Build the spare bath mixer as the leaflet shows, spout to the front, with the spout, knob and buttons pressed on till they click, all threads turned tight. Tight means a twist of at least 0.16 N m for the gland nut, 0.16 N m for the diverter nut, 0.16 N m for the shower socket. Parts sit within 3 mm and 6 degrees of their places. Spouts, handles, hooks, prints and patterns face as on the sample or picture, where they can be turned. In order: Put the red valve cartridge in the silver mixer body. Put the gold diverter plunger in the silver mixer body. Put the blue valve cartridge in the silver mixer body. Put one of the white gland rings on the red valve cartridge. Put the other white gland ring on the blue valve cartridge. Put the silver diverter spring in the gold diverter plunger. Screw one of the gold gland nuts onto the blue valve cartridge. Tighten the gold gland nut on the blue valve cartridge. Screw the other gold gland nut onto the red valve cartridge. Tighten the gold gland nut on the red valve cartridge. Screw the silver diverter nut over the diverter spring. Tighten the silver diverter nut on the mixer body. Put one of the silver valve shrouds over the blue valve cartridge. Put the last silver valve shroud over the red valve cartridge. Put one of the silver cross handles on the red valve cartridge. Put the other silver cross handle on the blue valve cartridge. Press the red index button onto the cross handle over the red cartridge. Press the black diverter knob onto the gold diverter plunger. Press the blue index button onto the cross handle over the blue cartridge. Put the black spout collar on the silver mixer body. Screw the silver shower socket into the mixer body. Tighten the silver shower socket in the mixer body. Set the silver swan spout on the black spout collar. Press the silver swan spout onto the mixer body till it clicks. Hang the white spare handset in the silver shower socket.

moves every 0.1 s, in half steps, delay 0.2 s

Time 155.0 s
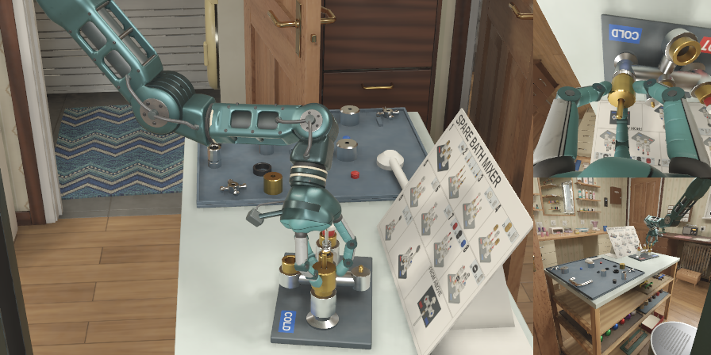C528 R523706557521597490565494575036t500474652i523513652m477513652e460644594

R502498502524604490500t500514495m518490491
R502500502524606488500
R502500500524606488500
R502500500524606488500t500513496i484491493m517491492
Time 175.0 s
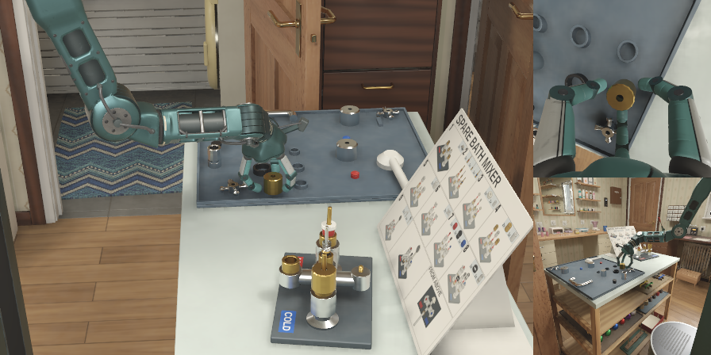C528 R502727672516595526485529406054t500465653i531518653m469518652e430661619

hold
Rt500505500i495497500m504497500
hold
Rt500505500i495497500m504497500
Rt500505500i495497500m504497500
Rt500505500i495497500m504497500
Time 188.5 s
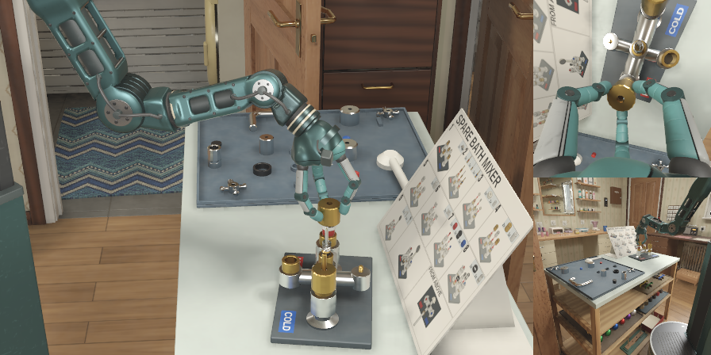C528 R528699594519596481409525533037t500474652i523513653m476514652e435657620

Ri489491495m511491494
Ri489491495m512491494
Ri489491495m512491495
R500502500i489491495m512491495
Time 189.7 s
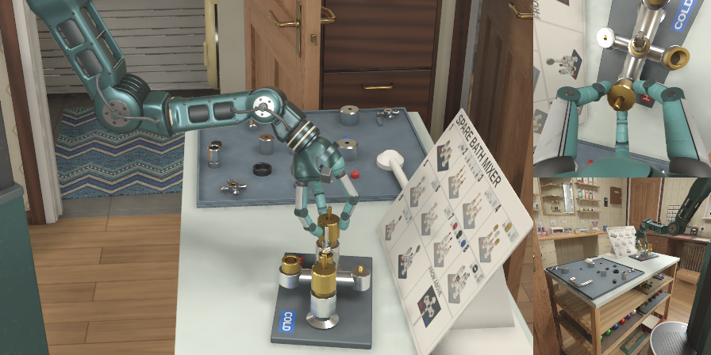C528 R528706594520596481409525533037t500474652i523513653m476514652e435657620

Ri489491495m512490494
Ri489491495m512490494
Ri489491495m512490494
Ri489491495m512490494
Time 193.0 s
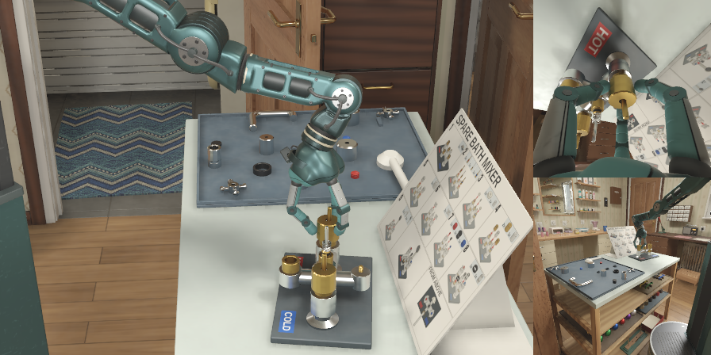C528 R528706594521597492597480512044t500469652i526515653m474515652e470627612

R499500504480402506500
R499500504477400506500
R499502501476398504500m499500500
R499502501476398504500
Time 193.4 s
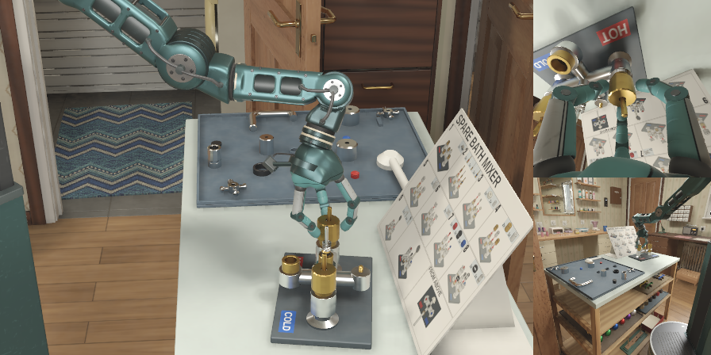C528 R528705594522598495569488572045t500469652i528516653m474515652e462638617

R497500500477400506500t500499500
R497500500477400506500
R500500500476400504500
R500500500476400504500
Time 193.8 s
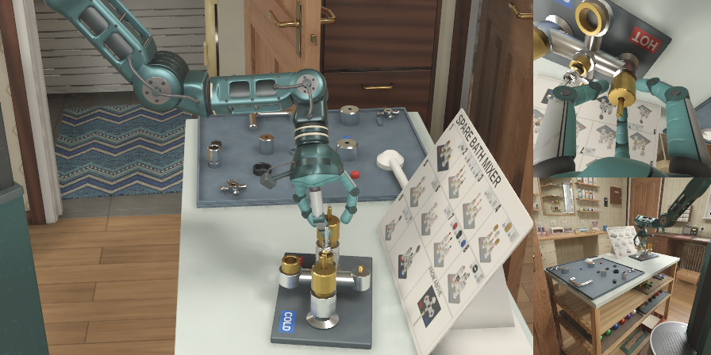C528 R528705594521598495501505600046t500468652i528516653m473516652e450649620

R499502501477400506500
R497502500479400504500
R499500499480406503500
R500498497480414503500
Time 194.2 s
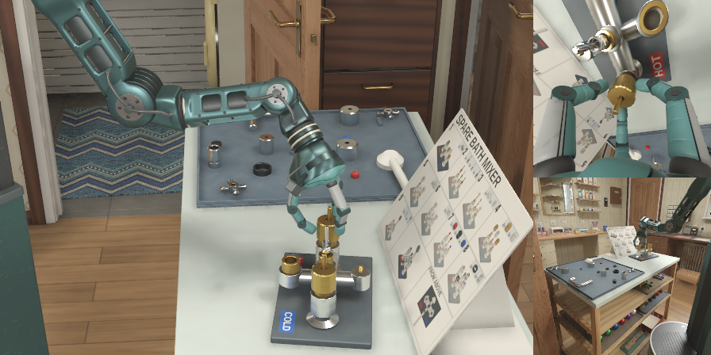C528 R528706594521598495433518572047t500468652i528516653m473516652e438656619

R501500499487446501500
R501500499494478500500
hold
hold
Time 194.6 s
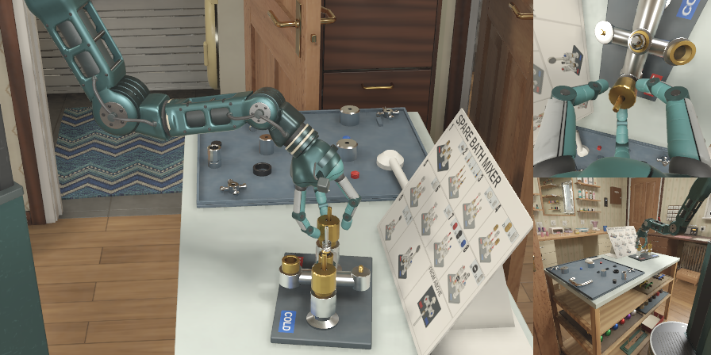C528 R528705594522597495410523537047t500468652i528516653m473516652e435657617

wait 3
R499502501
hold
R499500501
hold
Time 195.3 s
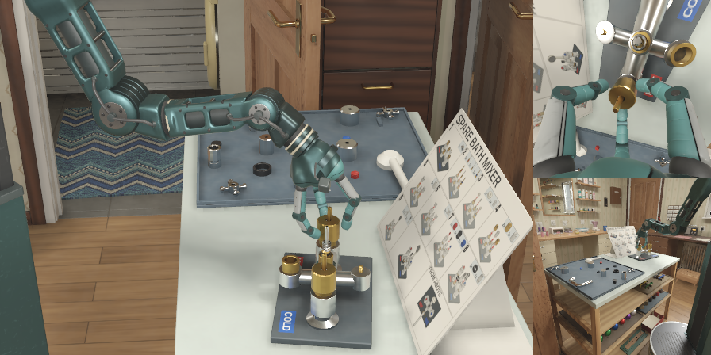C528 R528706594522597495410523537047t500468652i528516653m473516652e434657617

hold
R500500500501502501500t500504500i495497499m504498500
hold
R500500500500504500500t500504500i495497499m504498500
R500500500501510499500t500504500i499500500m504498500
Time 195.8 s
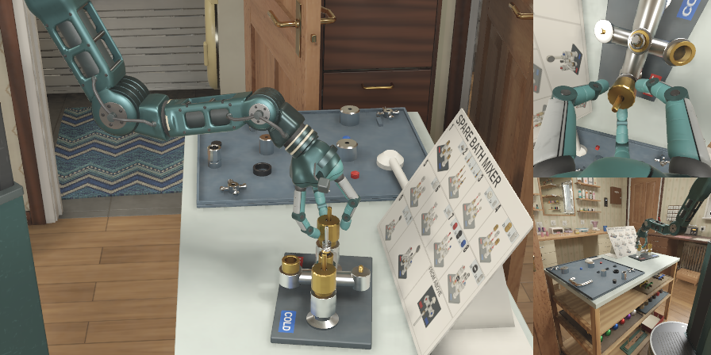C528 R527706594522598495410522537043t500470652i526515653m474515652e434657617

R499500501508538497500t500499500m501499500
R499500501517570497500t500504499i493496498m506497498
R500500500521592496500t500509497i489493496m510494496
R503500500521602496500t500513495i486492494m513492494
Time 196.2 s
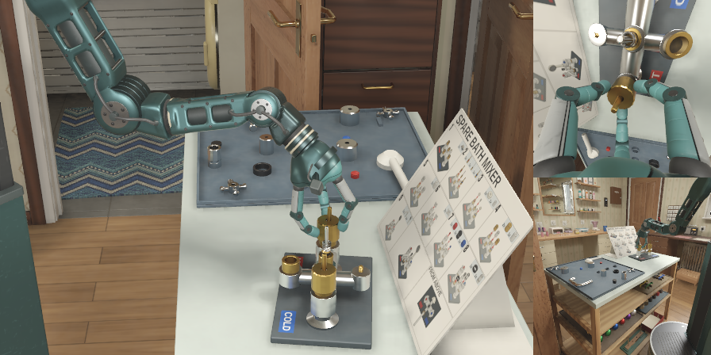C528 R527706594522597495419521555040t500471653i525514653m477514653e435657618

R503500500523604494500t500514495i485491493m515491493
R501498501523604494500t500511496i487492494m513492494
R501498501523604494500t500512495i485491493m515491492
R503500500523604494500t500509496i489493495m512493494
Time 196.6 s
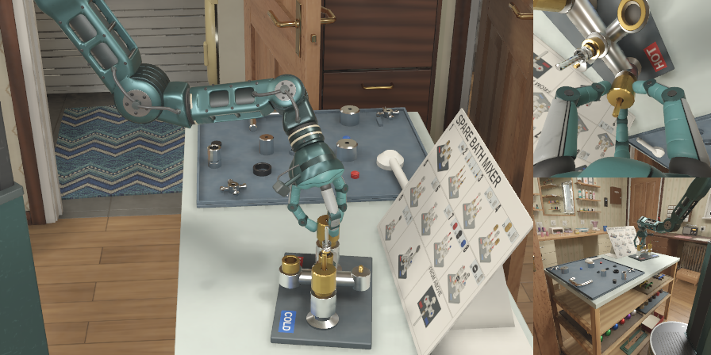C528 R527706594522598495489507599036t500473652i523513652m477513652e447651620

R501498499524604493500t500509497
R500498500524604493500t500510497i487492495m513492494
R500498500525604494500i487492494m514492493
R500498500525604494500t500509497i489493495m512493494
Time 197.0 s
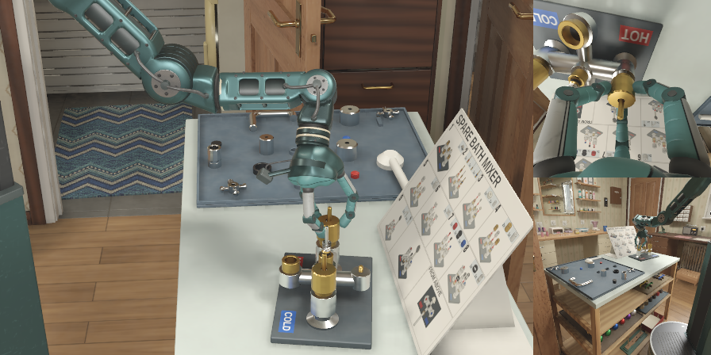C528 R527706594522597494561491578036t500473651i523513652m477513652e460640618

R500498500524604493500
R500498500523602494500
R500500500524602493500m513492494
R500500500524604493500
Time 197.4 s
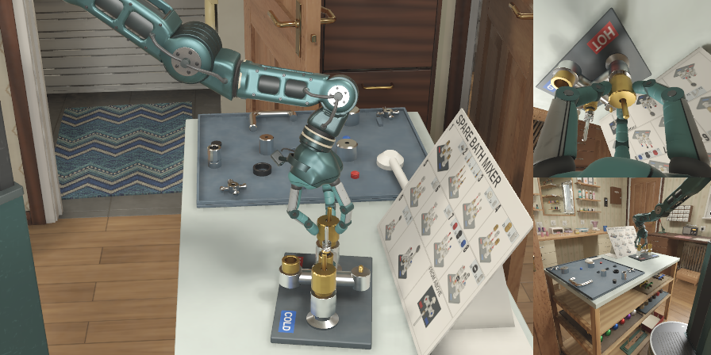C528 R527706594522597494597479512036t500474651i523513652m477513652e470628611

R501500499524604493500
R501500499524604493500t500508498
R500502500524604493500
R501502501524604493500t500510497i486492494m514492494
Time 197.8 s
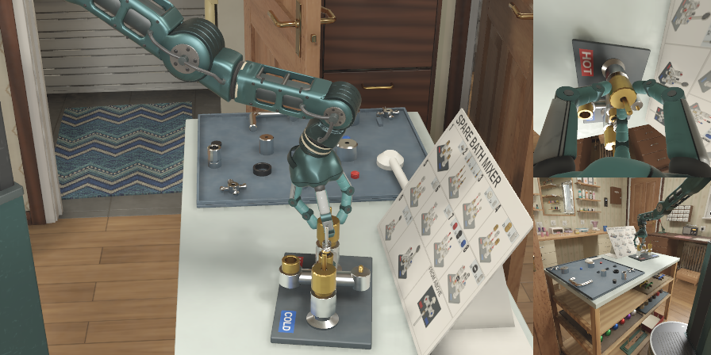C528 R527706594521598494581479446036t500473651i523513652m477513652e469627606

R501502501525604491500t500512495i484491492m515491493
R500502500525602491500t500513495i483490492m516490493
R501500501524604493500
R501500501523604491500
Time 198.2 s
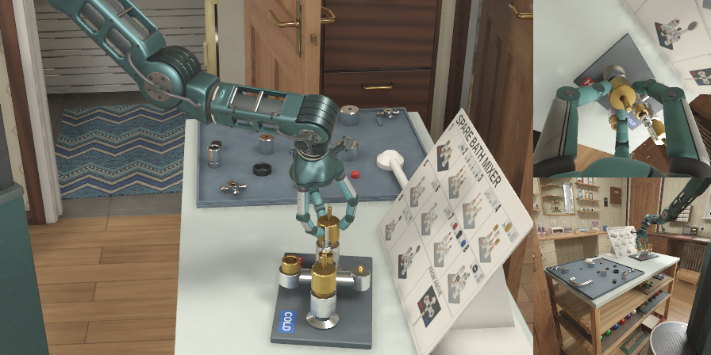C528 R527706594521598494509492401035t500473652i523513652m478513651e456641603

R501502501523604491500
R501502501523604491500
R501502501523604491500
R501504501523602491500
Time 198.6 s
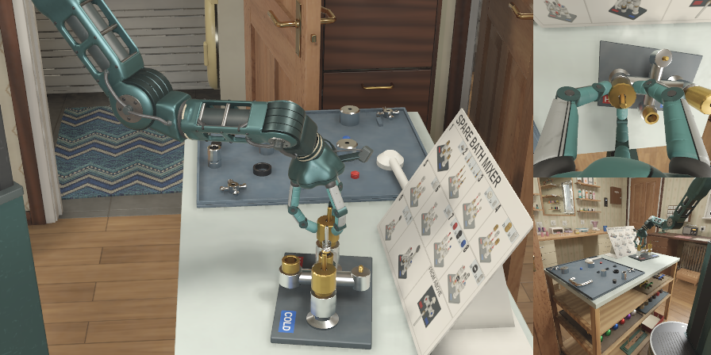C528 R527706594520598494436509423035t500473652i523513652m478513651e443652608

R501504501521598493500
R501502501521594493500
R503502500516576493500
R503500500507540496500
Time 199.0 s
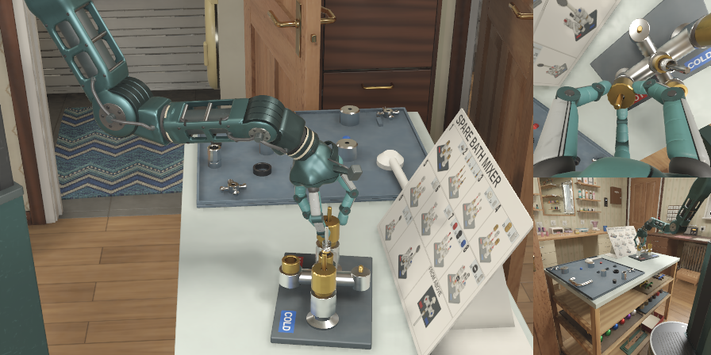C528 R527706594521598495403520487035t500473652i522513651m478513651e435657614

hold
hold
Rt500511495i488492495m512492495
R501500501499496499500t500504498i495497498m505497498
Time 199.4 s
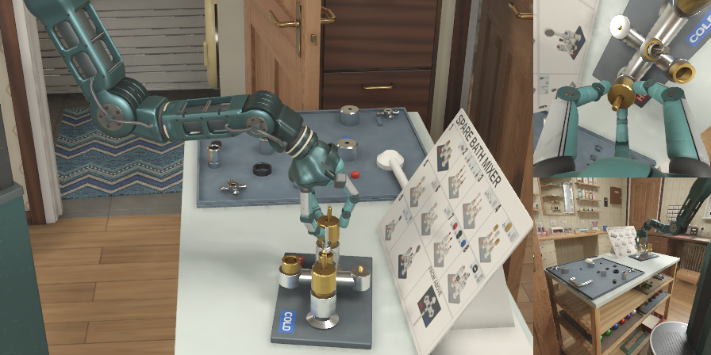C528 R527706594521598495402521506035t500473652i522513651m478513651e434657615

Rt500499500i501500500m499500500
R503502500497490500500t500499500
R501502499490460501500t500498500i501500500m499501500
R499502499484428504500t500498500i501500500m498501500
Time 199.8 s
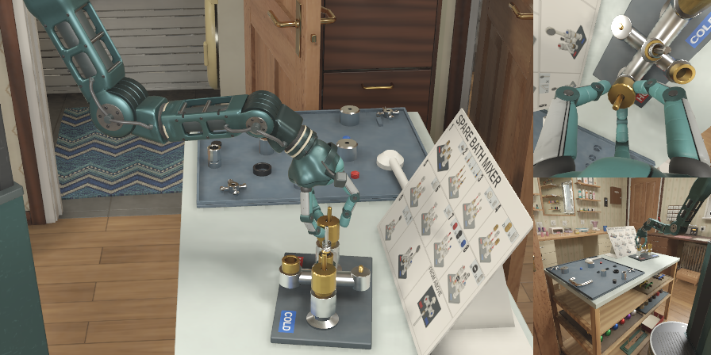C528 R527706594522598495402522502039t500471653i524514652m477513652e434657615

R500502500480408506500t500498500i501501500m498501500
R501500499479400504500
R501500499479396504500t500499500
R501500499477396506500
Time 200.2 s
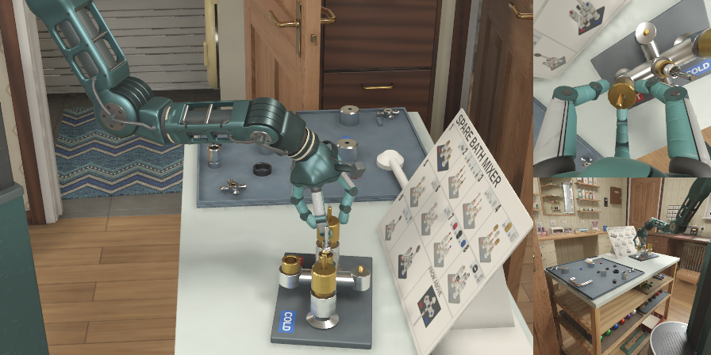C528 R527706594521598494415516450043t500469653i526515652m475514652e437656612

R503498500477396506500
R501498501477396506500i501501500m499501500
R500500500477396506500
R500500500477396506500
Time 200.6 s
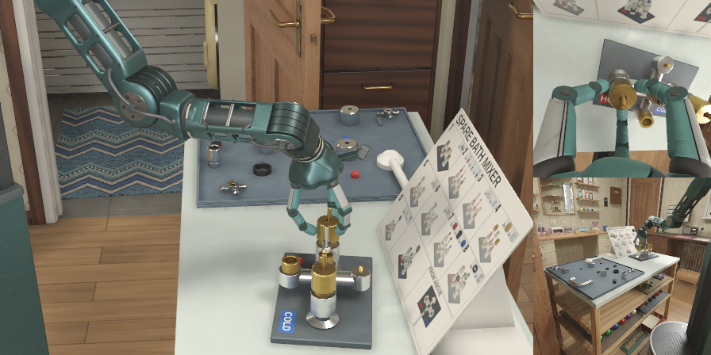C528 R528706594522597494483498401044t500468653i526515652m474515652e451645604

R500498500477396506500m499501501
R500498500476396507500
R501498501476398507500
R501498501477398506500
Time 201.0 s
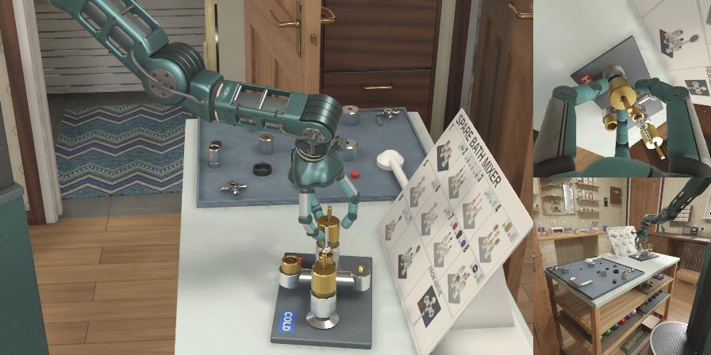C528 R527706594522597495549484414046t500468653i527516652m473516652e460636603

R500500503477396506500
R500500503477396506500
R500498500476396507500
R500498500475398506500
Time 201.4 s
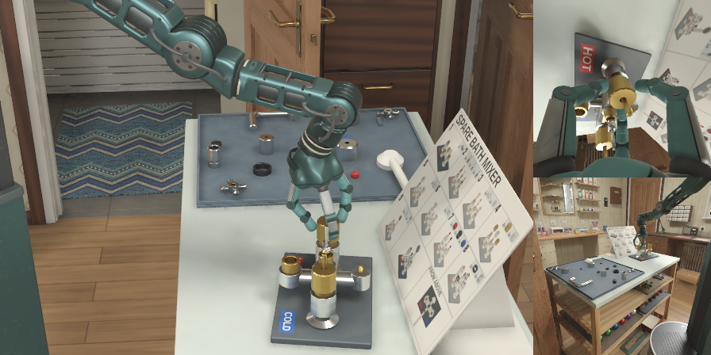C528 R528706594522597495594477476046t500468653i527516652m472516653e470626606

R499500501476398504500
R499502501477398506500
R499500501476396507500
R499500501476396504500
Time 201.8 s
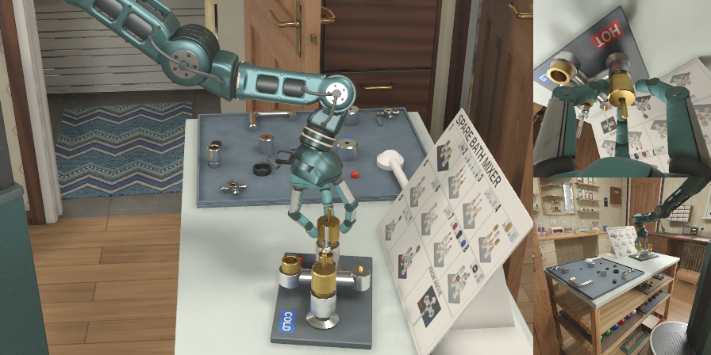C528 R528706594522597495579485560046t500468653i527516652m472516653e465635616

R499502501476396504500
R497500500476396504500
R497500500476396504500
R497502500477398506500
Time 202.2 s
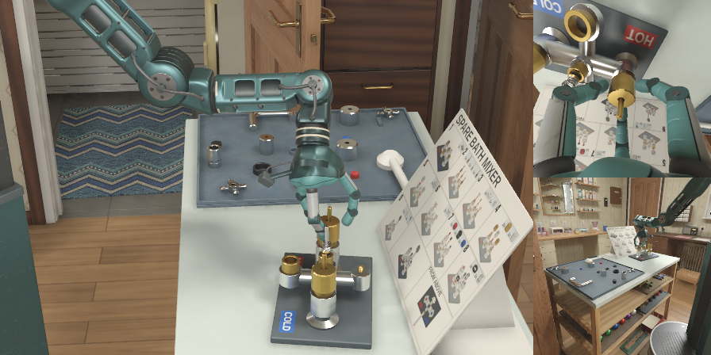C528 R528706594522597495514502599046t500468653i527516652m472516653e452648620

R499502499477398506500
R500500500476398504500
R500500500477400503500
R500500500479404504500
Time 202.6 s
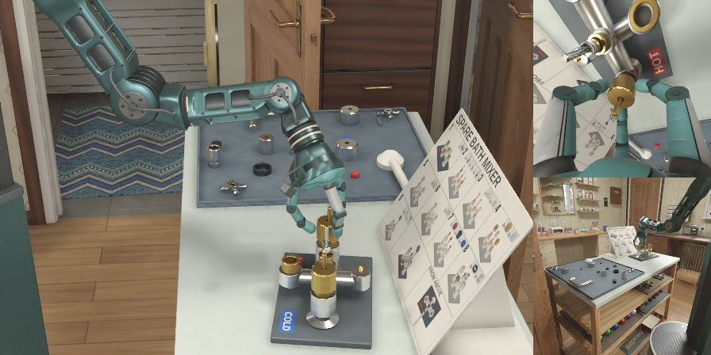C528 R527706594521598495441517579046t500468653i527516652m472516653e439655619

R500498497483426503500
R500498497492462500500
hold
hold
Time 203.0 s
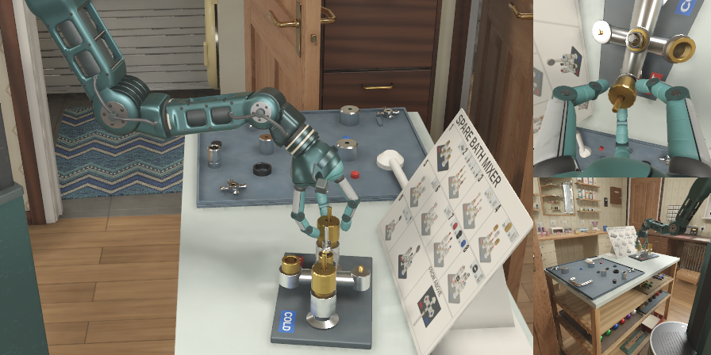C528 R528706594522597495410522537046t500468653i527516652m472516653e435657617

R500502500500502500500t500503500i499499501m502499500
Rt500505500i497498501m505497500
R499500501500502500500t500505500i496498500
R500500500503510500500t500505500i495497500m505497500
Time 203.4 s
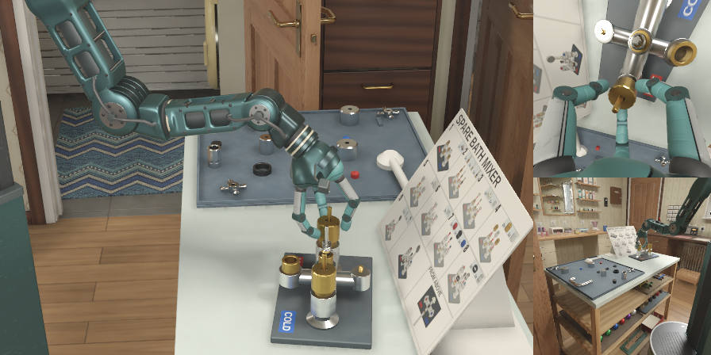C528 R528706594522597495410522537042t500471653i526515653m474515653e434657617

R500500500510540499500t500501500i499500500m505497500
R499500501517572497500t500504498i495497498m505497498
R499500501518590496500t500510496i488493494m512493494
R500500500521600496500t500513495i486492494m513492493
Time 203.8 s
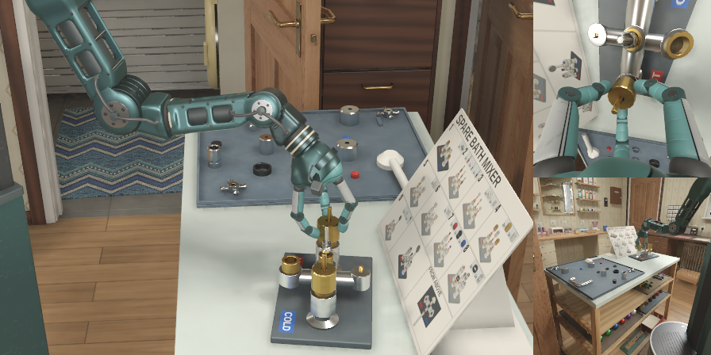C528 R527706594522598496424519562038t500472653i525514653m477513653e436657618

R500500500523604494500t500514495i485491494m515491493
R500498500523604494500t500511496i488493495m512493494
R501498501523604494500
R501498501523606494500
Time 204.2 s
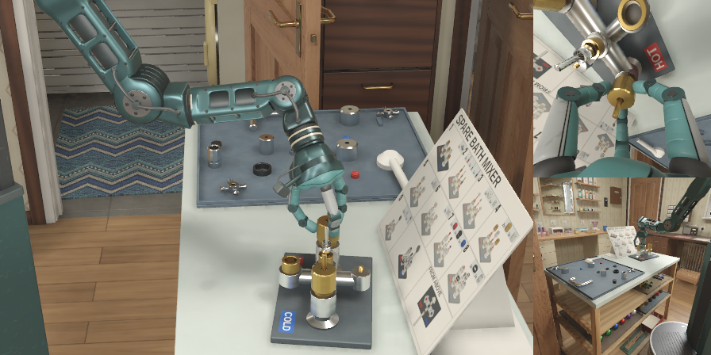C528 R527706594522597495488508599036t500474652i523513652m477513653e447651620

R501498501524604493500m514492493
R501498501525604494500t500511496m514491493
R501498501525604494500i487492495m515491493
R501498501524604493500t500510496i488493495m514491493
